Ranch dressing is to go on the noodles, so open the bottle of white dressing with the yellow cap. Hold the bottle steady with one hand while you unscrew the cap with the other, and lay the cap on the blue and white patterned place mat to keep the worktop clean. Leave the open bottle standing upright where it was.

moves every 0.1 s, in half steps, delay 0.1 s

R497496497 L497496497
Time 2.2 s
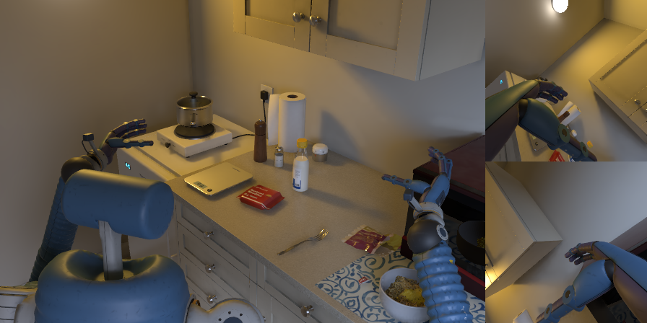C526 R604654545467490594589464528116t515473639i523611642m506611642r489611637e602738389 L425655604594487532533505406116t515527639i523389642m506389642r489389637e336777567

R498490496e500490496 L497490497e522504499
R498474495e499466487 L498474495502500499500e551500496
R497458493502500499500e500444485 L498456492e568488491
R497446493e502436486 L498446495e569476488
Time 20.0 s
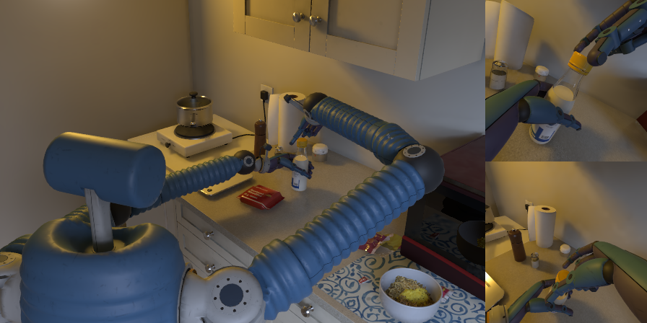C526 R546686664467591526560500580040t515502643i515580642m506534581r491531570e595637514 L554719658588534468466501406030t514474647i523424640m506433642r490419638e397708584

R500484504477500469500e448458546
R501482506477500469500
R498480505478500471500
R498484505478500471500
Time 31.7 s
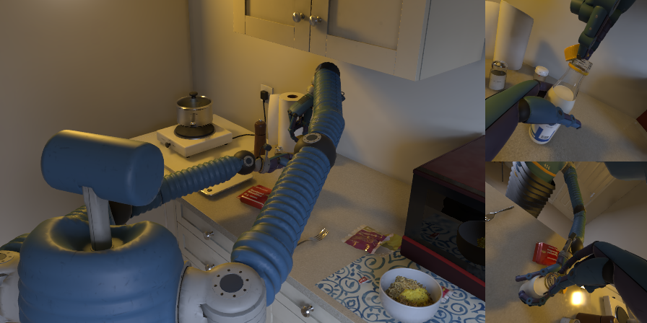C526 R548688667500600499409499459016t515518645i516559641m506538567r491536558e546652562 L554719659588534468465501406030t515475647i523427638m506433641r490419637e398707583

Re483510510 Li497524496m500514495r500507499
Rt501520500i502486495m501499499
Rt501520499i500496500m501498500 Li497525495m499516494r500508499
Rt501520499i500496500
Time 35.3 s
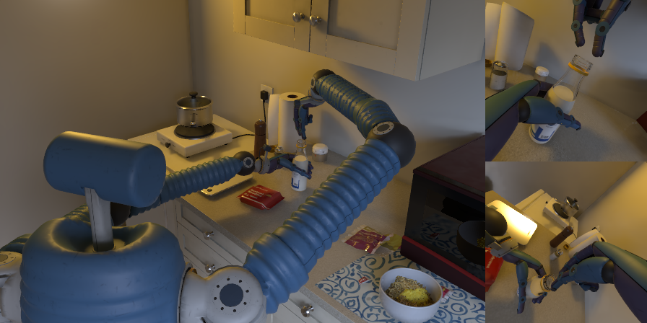C526 R549684667500600500461500592005t516527644i515558642m506536577r491531570e582630526 L554718658589533469466502406029t514474648i523426639m506433642r490418638e396707584

R490494535503512501500 Lt500500499m500499500
R488494545505516502500t499498499m500500503 L496492495t500501496i500499500r500499500
R485494549505516502500 Li500499500m500499499r500499500
R486500546505516502500e469526547 Lt501505498i500496501m500496499r500495500
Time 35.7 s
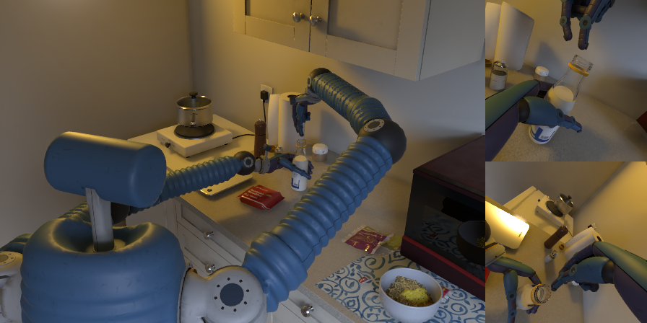C526 R547684676498600502469497595004t516528644i515558642m506536578r491531570e576630532 L554718658589533469466502406041t513482645i523422639m506430642r490416638e395706585

R488504545505516502500m500499503 Lt502521499i500489502m500489499r500489500
R490508546505516502500 Lt503533497i500482503m500481499r500485499
R488510545505516502500 Lt503530497i500479502m500479500
R485516544505516502500m500499503 Lt501522496i499481500m500481501r500492500
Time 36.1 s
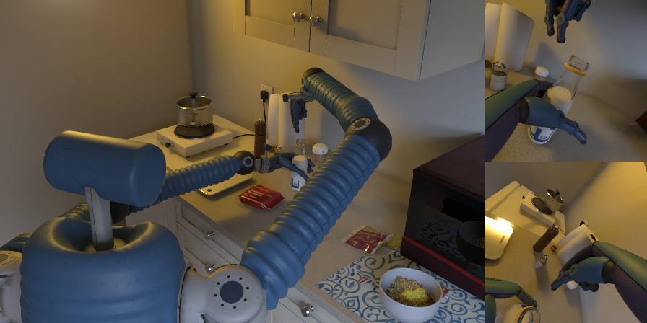C526 R545685686497600505481494598004t517528644i515558642m506535579r491531570e570633540 L554718658589533469466502406085t515509643i523404642m506413641r490402637e395706585

R487518543507516501500e458518543 Lt499512497i499485499m500486501r500494500
R489522543507516501500m500500502 L495494498t499507497i500497500
R490524540505516502500 L485494500t499503499i500505501
R489528538505516502500e466544542 L466494507t500502500
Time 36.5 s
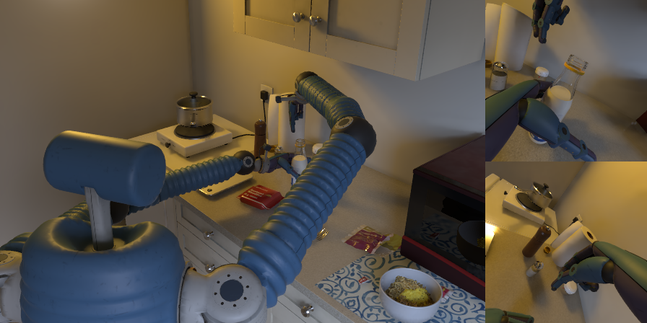C526 R543691697496599509493490599003t517528644i515558642m506535581r491531570e563635547 L553718658589533469466502406116t515526639i523390642m506396642r490395637e394706585

R487528539505516502500e466550542 L437490520i500503500
R489528538505516502500e463546539 L413486526
R488526536505516502500e457536540 L403480522t500499500i500501500
R488522532505514502500e456532538 L404472515
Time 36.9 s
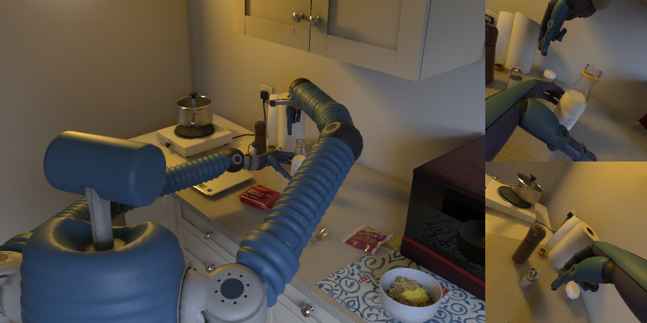C526 R541699707495599513507487599003t517528644i515558642m506535581r491531570e556642553 L536716664589533469466502406116t515526639i523395642m506396642r490395637e380707587

R491516524504510500500 L406464510t500498501
R497512512504506500500 L408462505t500498501
L409458502e429496499
Rt499497498 L408456500t500498501e429492499
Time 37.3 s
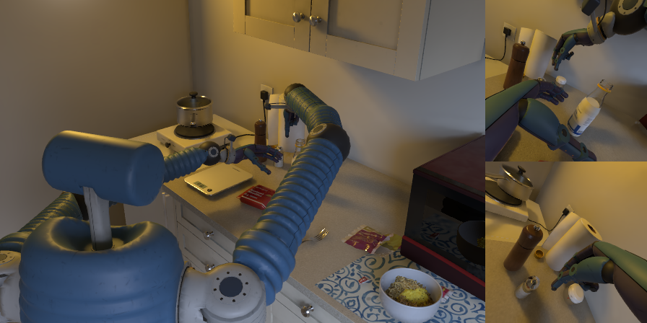C526 R540702711495599516512485598003t517528644i515558642m506535581r491531570e553644556 L517709666589533469467502406113t515524640i523395642m506396642r490395637e362705588

L408456500t500498501e431498494
L408456500e437502491
R497494497 L408454500e438500489
L408456500e440500488
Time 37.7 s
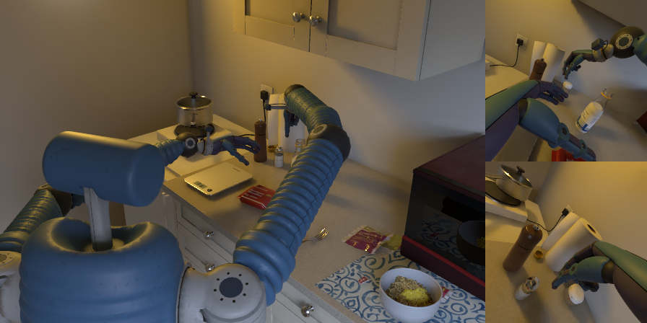C526 R540701711495599516512484598000t517531644i515558642m506535581r491531570e553644556 L497700667589533469467502406111t515522641i523395642m506396642r490395637e345702586

L408456500e444502488
L419462500e453504488
R497494497 L445472499e474506492
L471484500e494508496
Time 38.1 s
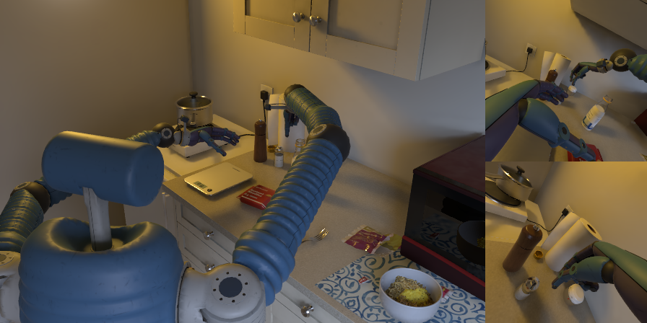C526 R540702711495599516512484598000t517531644i515558642m506535581r491531570e553644556 L481694667589533469467502406111t515522641i523395642m506396642r490395637e333701583

L490492498e504508500
hold
hold
Rt499494499
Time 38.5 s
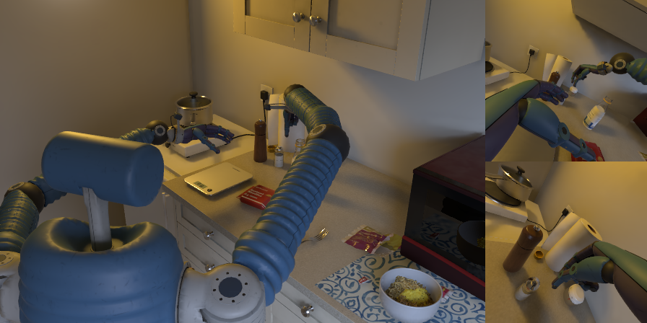C526 R539702711495599516512484598000t517531644i515558642m506535581r491531570e553644556 L479693667589533469466502406111t515522641i523395642m506396642r490395637e332700583

Rt498494499
hold
R499494494 L501498497
R501494493
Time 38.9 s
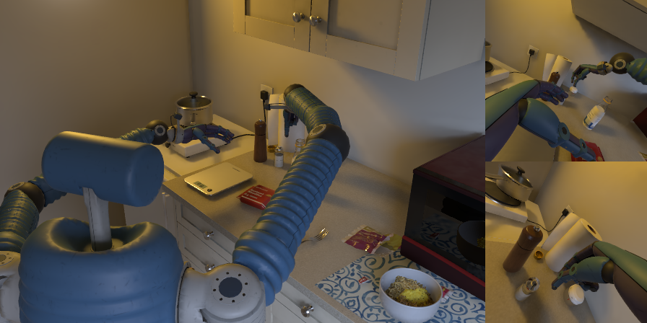C526 R540701711495599516512484598002t517530644i515558642m506535581r491531570e553644556 L480693667589533469466502406111t515522641i523395642m506396642r490395637e332701583

hold
hold
hold
R497496497t502519498i502505500m499500495r500499495
Rt503525497i502506500
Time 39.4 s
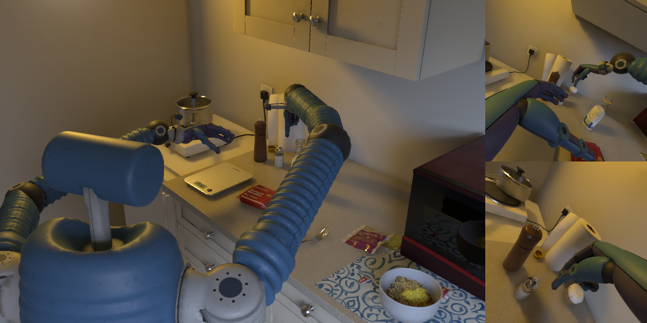C526 R540701711495599516512484598000t517533644i516559642m506535580r491531569e553644556 L480693667589533469466502406111t515522641i523395642m506396642r490395637e332701583

Rt503525496i503511503m499500495r500499496
Rt502522495i503511502m500499495r500499496
Rt502516496i503511502m500498496r500499496
Rt501511497i502511501m501498496r500499497
